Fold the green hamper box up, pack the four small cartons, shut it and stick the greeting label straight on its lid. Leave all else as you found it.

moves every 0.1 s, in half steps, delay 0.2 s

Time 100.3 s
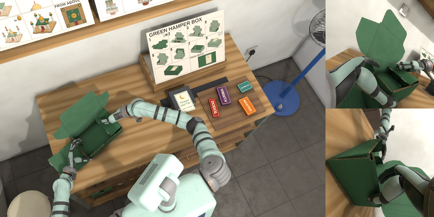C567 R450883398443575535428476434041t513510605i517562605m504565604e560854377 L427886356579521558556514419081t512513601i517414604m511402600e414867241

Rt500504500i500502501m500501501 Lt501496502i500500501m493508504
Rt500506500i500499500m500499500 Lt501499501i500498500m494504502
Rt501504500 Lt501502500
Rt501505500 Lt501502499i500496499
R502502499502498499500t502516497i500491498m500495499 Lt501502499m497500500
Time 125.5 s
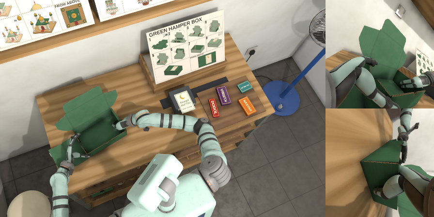C567 R464895396467578553416502446003t509530603i516545603m503546604e569855377 L426883362583519553551517415081t513522596i518403599m505398598e418872249

hold
hold
L506482504
L508464503t499492504i500505503m499503502
L502450495t500488505i500508503m499505502
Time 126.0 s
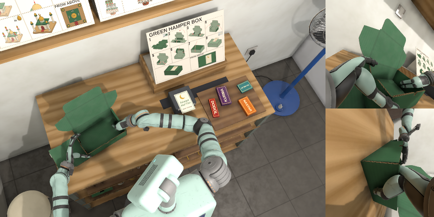C567 R464895396468578554417503445003t509529603i516545603m503546604e568855377 L426883361582519553551517416081t513522596i518403599m505399598e418872249

R504516498 L494444487499500503500
L481460487498504514500t501489504i500506502m500504501
L470480488497506526500t500492503i500504502m500503501
L468490488497506532500t500493502i500504501m500503501
L469492490498508534500t500507498i500495499m500501502
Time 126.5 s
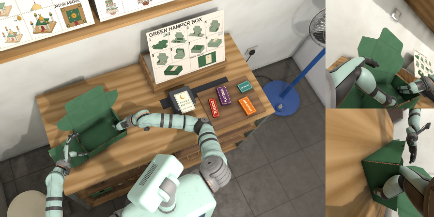C567 R464895396466577554417502444003t509530603i516545603m503546604e569855377 L424872359582526552548520414081t513510602i518412603m504404600e410864245

L469492490496508535500t500504501i500499502m500506505
L477494493497504526500t500498502i500505502m500508504
L492496497498502510500t500492502m500510502
Lt500491501i500508501m500510501
Lt500491500i500510500m500512500
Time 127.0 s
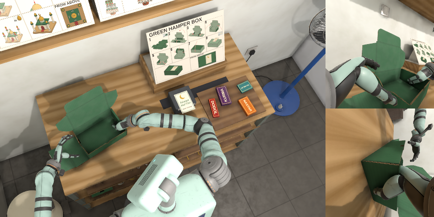C567 R464895396466577554417502444003t509530603i516545603m503546604e569855377 L415872356574549547536529412081t513508604i517415605m504412605e404855244

R503498501500500500500 Lt500493500i500508500
Lt500480500i500512501m500506500
Lt502464494i500522498m500511499
Lt503457488i500528495m500515498
Lt503468488i500523494m500516497
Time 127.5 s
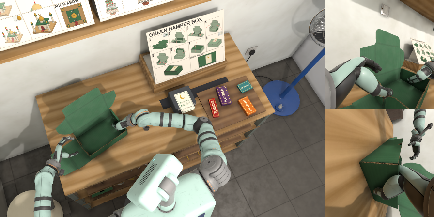C567 R464895396467579552417503444003t509530603i516545603m503546604e568854378 L415872357574549546536529411049t513489605i517430606m504426605e403854244

L502498499501500502500t498524504i500485501m500496501
L497498499501500506500t498534508i500477503m500490502
L489498496499502512500t498532506
L481496493499504521500
L473494490498506529500
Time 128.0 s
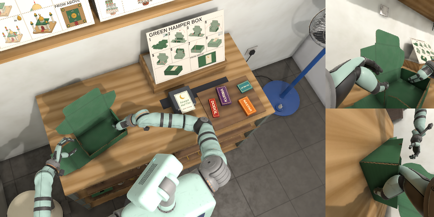C567 R464895396467578553417503444003t509530603i516545603m503546604e569855377 L415872356573551546535530411040t513484604i518433605m504431605e403854244

L470494488496508535500
L470494488493506532500
L470500483485496520500
L468506479476486509500
L467508476471482505500
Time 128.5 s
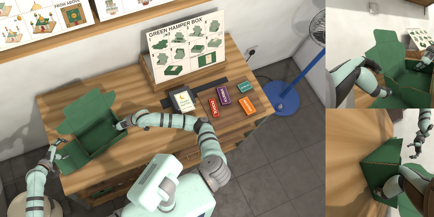C567 R464895396467578553417503444003t509530603i516545603m503547604e569855377 L406872353558571540522534408052t512493604i518428605m504429605e399847243

L467508476470482503500
L467510476470482503500
L467508476470482503500
L467508476470482503500
L467510476470482503500
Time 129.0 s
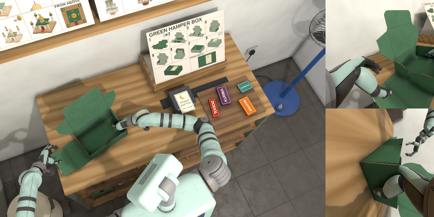C567 R464895396467578553417503444003t509530603i516545603m503547604e569855377 L396876346550582528537509408052t512493604i518428605m504429605e393829241

L466512478472484502500
L466522478478488499500
L471546480486496489500
L477564484496504482500
L489566492506504480500
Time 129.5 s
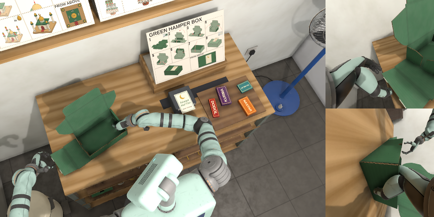C567 R464895396467578553417503444003t509530603i516545603m503547604e569855377 L385882339548587514549487414052t512493604i518428605m504429605e391821243

L502556499510500484500
Rt510536479m501488494 L505530502507500492500
L504508500
hold
hold
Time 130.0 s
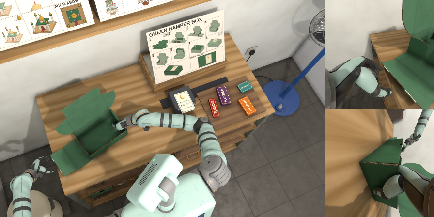C567 R464895396467578553417503444003t509530603i516545603m501546604e569855377 L384896338560578517545484412052t512493604i518428605m504429605e394836245

hold
hold
L503494501
hold
hold
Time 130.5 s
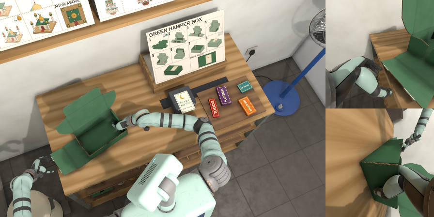C567 R464895396467578553417503444003t509530603i516545603m500546604e569855377 L384896338560578517545484412052t512493604i518428605m504429605e394836245

R502500499 L506496499500498500500
R502506499506492504500t509536479m504488493 L534498497504492494500
R502510499510486502500 L560498496510490489500
R504510500507490501500 L550490499518500496500
Rm497489494 L527480505524512509500e509516482
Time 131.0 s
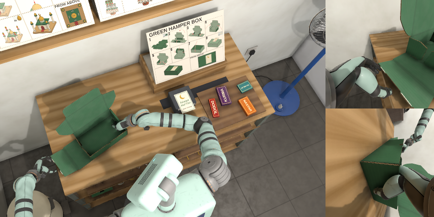C567 R464895396465577553419504441003t509530603i516545603m506546604e569854378 L389895338562576521548484414052t512493604i517428605m504429605e394835244

R505512502504498503500 L518478509526516514500
L514480511528518513500
L514480511527518516500
L512482512526516519500i501500501
L511482510525516517500
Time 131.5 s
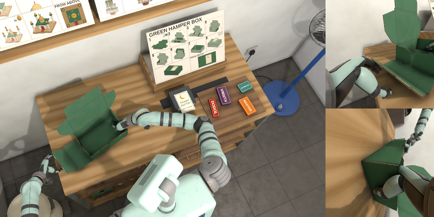C567 R464895395464577552421505439003t509530603i516546603m502546604e568853378 L395891340558575531538509408052t512493604i517428605m504429605e398841238

L511482510525518517500
L512484512526516519500i500501500
L512484512527514520500
L512484512524514522500
R503510501 L513484514521514526500i501500500
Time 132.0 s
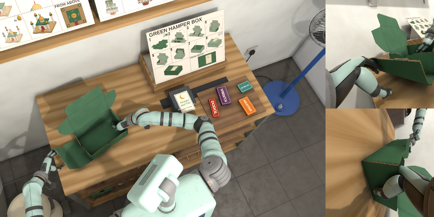C567 R464895395464577552422504438003t509530603i516546603m502546604e569853378 L398887344550576542519538409052t512493604i517429606m504429605e403852237

L513484514519514526500
L513484514515514528500i501499500
L511482515514514531500
L511482515514514531500
L514482516512514530500
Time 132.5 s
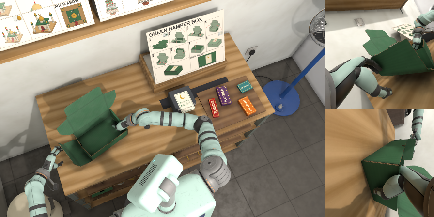C567 R464895395464577552421505438003t509530603i516546603m502546604e569853378 L400883347537578550495556417052t512493604i518430606m504429605e408859239

L513484514510514531500i501498499
L513484514510516531500
L512482516510516531500i501497500
L512482516512516530500
L514484516512516530500
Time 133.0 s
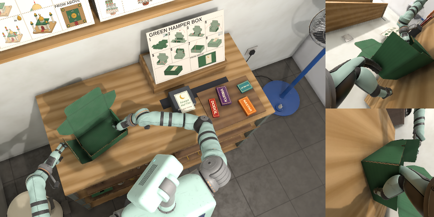C567 R464895395464577552421505438003t509530603i516546603m502546604e568853378 L402879351520581555466559427052t512493604i518430605m504429605e408860243

L517484518514516529500e497500517
L518484520514516529500i500498500
L523482520515512528500
L531484523518506529500
L535488523521496526500
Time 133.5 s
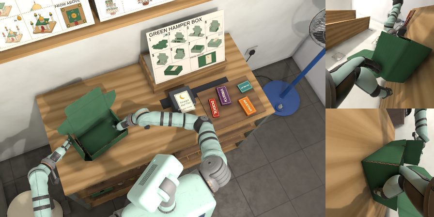C567 R464895395464577552421505438003t509530603i516546603m502546604e568853378 L405875357506577564440554441052t512493604i518429605m504429605e407861247

L538490524522490519500
L544500528514494511500i500498500
L546514534503498505500
L542526533493498510500
L537532527488500517500
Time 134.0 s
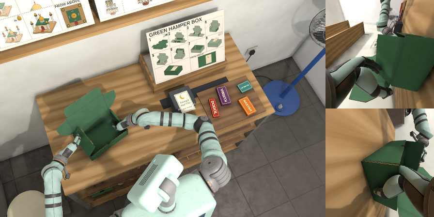C567 R464895395464577552421505439003t509530603i516546603m502546604e568853378 L415874364491566574432551447052t512493604i518428605m504429605e413867249

L525530517481502522500
L513522509481500525500
L506510504486500518500i501501500
L503502501
hold
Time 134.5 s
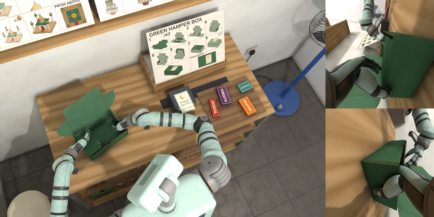C567 R464895395465577553421506439003t509530603i516546603m502546604e568853378 L421882369479572566425531441053t512493604i517426605m504429605e412867256

Li501502500
L503500501498498501500t500496500i500503500m500503500
L500506500494494507500t500494500i500506500m500505500
L499512498489492514500t500499500
L499516498484496518500i500506500m500505500
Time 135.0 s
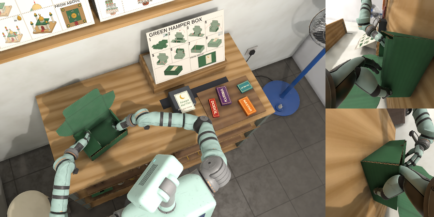C567 R464895395465577553421506439003t509530603i516546603m502546604e568853378 L421882369477574563425528440051t512492604i518427605m504430605e412867257

L497518499483498521500i500505500m500505500
L497518499484498518500i500499500m500505500
L499518498485500516500i500498500m500505500
L499520498490500511500m500505500e504504509
L499520498493500508500t500498500i500501500m499500500e507508506
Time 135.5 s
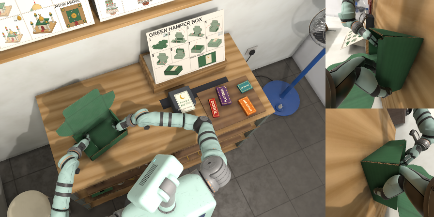C567 R464895395465577553421506439003t509530603i516546603m502546604e568853378 L420888368461576551424505435045t512492604i517430605m504438605e411866261

L498518496t501491500i500506500m500501499
L496514497t501492500
L497510499t501493500i500505500m501503500
L500508500t500495500i500504500m500504500
Lt500494500i500505500m500505500
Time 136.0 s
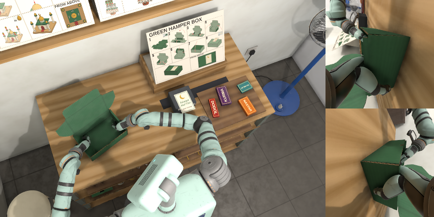C567 R464895395465577553421506439003t509530603i516546603m502546604e568853378 L419892367459577549424501435035t513485604i517434605m503439604e412867260

L500500500t500494499i500506499m500505499
L500496500t500493498i500507499m500506499
Lt500492498i500507499m500506499
L499494498t500493499i500507499m500506499
L499494498t500492499i500507499m500506499
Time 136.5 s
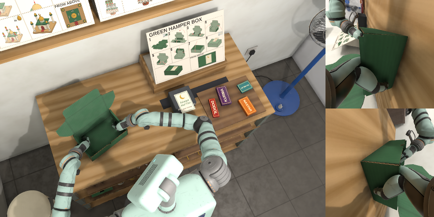C567 R464895395465577553421506439003t509530603i516546603m502546604e568853378 L419893367459577549424501435023t513477603i517440605m503444605e413868260

L500494500t501491498i500508498m500507498
L498494501t501490497i500510498m500509498
L498494501t501488497i500510498
Lt501488496i499510497m501509497
Lt501486496i499511497m501510497
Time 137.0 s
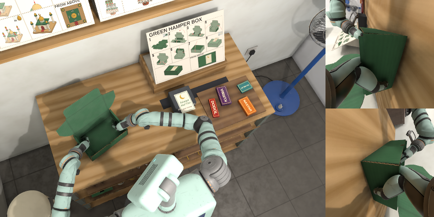C567 R464895395464577552421505439003t509530603i516546603m502546604e568853378 L418892366459577549424500435018t513475603i518443605m503446605e412867260

Lt502485496i499512497
Lt502484495m500511496
Lt502483494
Lt502482493i500512496
hold
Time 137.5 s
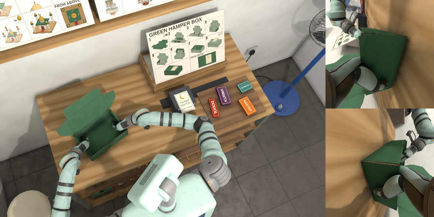C567 R464895395464577552421505439003t509530603i516546603m502546604e568853378 L418892366458577549424500435016t513474603i517445605m503447606e412867260

L501500502t503481492i500513495m501511495
L503506501500498500500t503479492i499515495m501513495
L504508500t502484495i499511497m500511496
L505510502t502487496i499508498m500509497
L504508503t502489497i500505498m500508497
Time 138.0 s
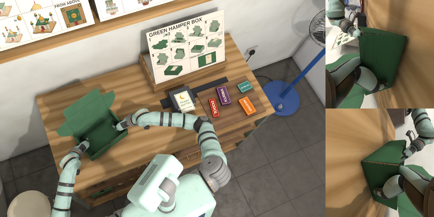C567 R464895395464577553421505439003t509530603i516546603m502546604e568853378 L418893366458577548425500434013t513474603i518447604m504449605e413868260

Lt503490498i500503499m500506498
Lt504491498i500502499
Lt504492498m500505498
Lt504492498i500501500
L501502502t504481493i500508497m501508496
L499500498t506468486i500517494m501513494
L499498498t506467484i500518493
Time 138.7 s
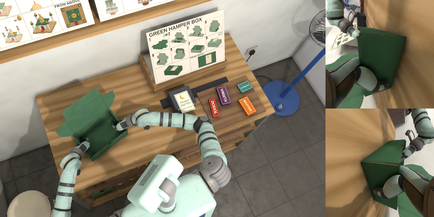C567 R464895395465577553421506439003t509530603i516546603m502546604e568853378 L419894366458577548425500434015t512476604i517447605m503449605e413868260

L501496497t506468484i499517493m501515493
L501494497t506467482i498518492m501515492
hold
L500494500t506469483i498517492
L500492500t507466481i497519491m504515492
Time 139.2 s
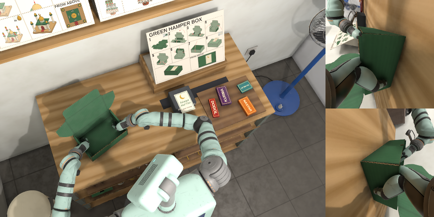C567 R464895395465577553421505439003t509530603i516546603m502546604e568853378 L418894366458577547425499434008t513472603i519450604m501451605e413868260

hold
Li500518491
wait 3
L499494498
hold
L499494498
L499492498
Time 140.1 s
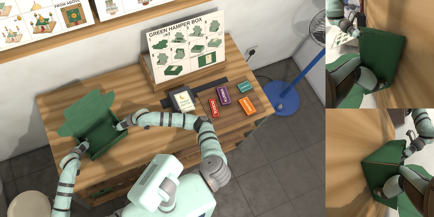C567 R464895395464577553421505439003t509530603i516546603m502546604e568853378 L418893366458577547425499434007t513471603i514451604m502451605e412867260

Lt506467481i503517492m503516491
hold
hold
L500504500t505473487i503513495m504514493
L502514499t504477490i503509497m504513494
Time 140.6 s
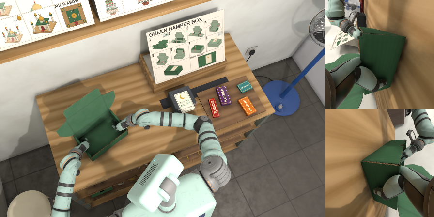C567 R464895395464577552421505438003t509530603i516546603m502546604e568853378 L418893365458577547425499434007t512471603i514451604m500452605e412867260

L502518499t503481492i503507497m503511494
L503520501t503483494i501505498m501510495
L502520499t503485494i501507497m501507497
L502520499t503485495i500505498m501505498
Lt503486496i500504499
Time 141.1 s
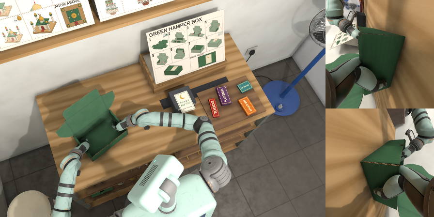C567 R464895395464577553421505439003t509530603i516546603m502546604e568853378 L418894365458577547425500433007t511472603i517452603m503453604e413868259

Lt503487496i500503499
L500516500t504483494i500505498m500505497
L500510500t506472487i500512494m500509495
L500504500t507466482i499516492m500511494
L502502499t508465481i499517491m501513494
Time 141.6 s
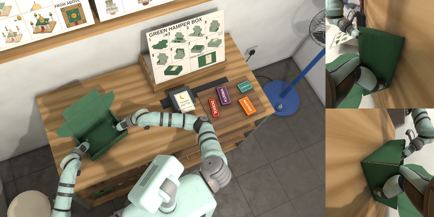C567 R464895395465577553421505439003t509530603i516546603m502546604e568853378 L418895365458578546426499433006t510472603i517454603m504454604e413868260

L502498499
L502496499t507466480
L500496500i500517491m504513493
L500494500
L500492500
hold
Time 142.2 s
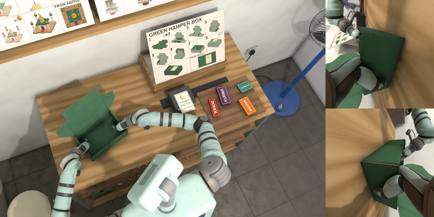C567 R464895395465577553421505439003t509530603i516546603m502546604e568853378 L418894365458578546425499433003t510471603i516455603m501455605e412867259

hold
hold
L502502499t505472486i500514493m503512493e510508493
L502510499t504476489i500511495m503511494
L502516499t503479491i500509496m501509495
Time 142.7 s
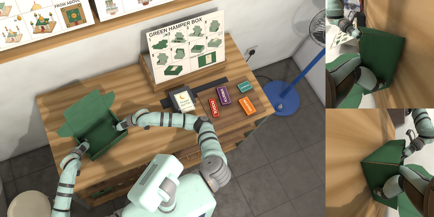C567 R464895395464577553421505439003t509530603i516546603m502546604e568853378 L418894365458578546425499434003t510470603i517455603m501455605e412867259

L501520497t502481493i499507497m499508496
L501524497t505482493i500506497m502506497
L499526498t505483494i500505498m501506497
L499526498t505483494i500504498
L499526498t505484495
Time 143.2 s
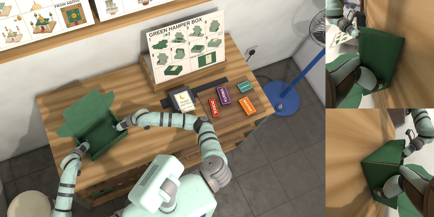C567 R464895395465577553421505439003t509530603i516546603m502547604e568853378 L419895365458578546426499433004t509472603i517455603m504455605e414868260

Li500503499m500505498
Lt506485495
hold
L499518498t507475490i499509496m500508496
L502510499t509465481i499517491m501512493
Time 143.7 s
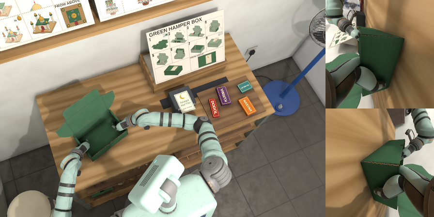C567 R464895395465577553421505439003t509530603i516546603m502546604e568853378 L419895365458579545426499433005t508472603i518455603m504455605e414868260

L502510499t509464480i499517490
L502514499t509463479i500518490m502514493
L502518499
L501520497
L501518497
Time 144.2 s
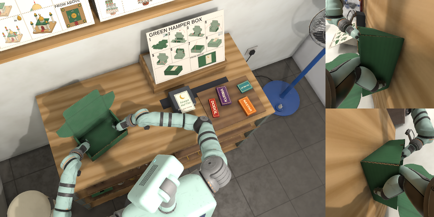C567 R464895395465577553421505439003t509530603i516546603m502546604e568853378 L419895365458578546426499433003t508472603i517456603m503456605e414868260

L501514497
L501512497
hold
L502512499
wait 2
R504504500504500505500 L502504499503502501500
R506498495504502503500 L502496499500502500500
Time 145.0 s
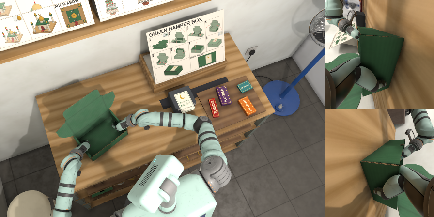C567 R464895395465577553421506439003t509530603i516546603m502546604e568853378 L419895365458578546426499433003t509472603i517456603m505456605e414868260

R513498485503508505500 L504496500503510501500
R519498475503512505500 L506496499504516500500
R522498468504516503500 L508496498503520501500
R523500465504518503500 L508498498503520501500
R522500468502518504500 L508500498502518499500
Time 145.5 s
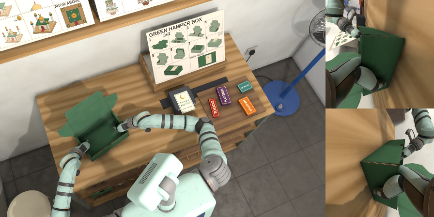C567 R466895393468577555417505444003t509530603i516546603m502546604e571856377 L419895365460579548422499437003t509471603i517456603m505455606e412867259

R520500471502516504500 L509498500500518500500
R514500478504512503500 L507498501500514500500m499515491
R510500484503508501500 L504500500500510500500
R507500490 L504500498
Lt507469485i500515493m500513493
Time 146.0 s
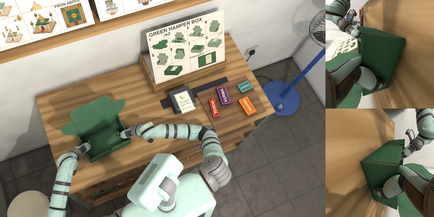C567 R472895385477577560409505458003t509530603i516546603m502546604e575864369 L421895366468578554413499451003t509471603i517456603m504455606e408863260

R501500497 L502498499502502499500t507472487i500513493m501512493
Lt507468484i500515491m500513492
Lt507465481i500518490m500514492
Lt506470486i499513493m502512493
Lt506473488i500511494m502511494
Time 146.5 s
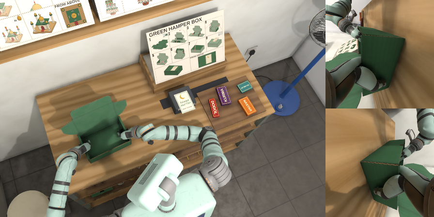C567 R472895384478577560409506459003t509530603i516546603m502546604e575864369 L422895366470578554412499452003t509472604i517456603m502456606e408863260

L502500499t506471486i498513493m502512493
L503502496t506468484i495515492
R502498499504500503500 Lt506465480i496517490m499513492
Lt508463479i498518489m504515490
hold
